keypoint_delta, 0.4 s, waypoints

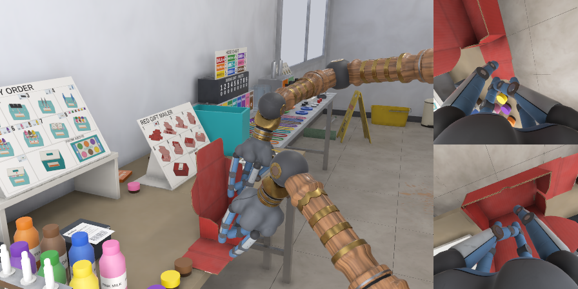R 86 501 1161, -27 96 -3, -96 -28 -4, 0, tips 0 27 159, 33 6 190, -1 36 191, -32 4 190. L 55 533 929, -36 84 42, 93 36 8, 0, tips 0 -26 162, 32 -5 189, -1 -35 190, -33 -3 189. Base. Camera 1377, 0 29 96, 100 0 0

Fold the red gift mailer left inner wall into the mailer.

R473557494504501503504502501t500501499i500500500m500498500r499500500 L537567468457480504460475498t500499499i500500500m500503499r500500500 B500500500
